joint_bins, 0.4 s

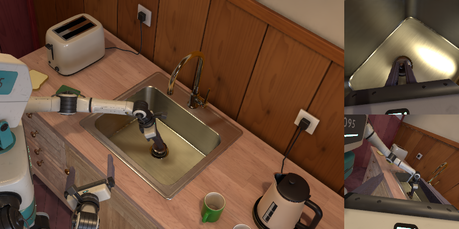R joints 20 29 7 142 -85 81 -38, 341 -64 1120, 24 94 -24, 91 -14 38, 128. L joints 61 18 -51 50 -134 68 10, 706 200 796, 40 -9 -91, -21 -98 0, 19. Torso joints 345. Camera 195 -919 2351, 30 61 -74, 94 -32 11

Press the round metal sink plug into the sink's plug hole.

128 128 128 128 128 128 128 255 128 127 128 125 128 126 127 1 128
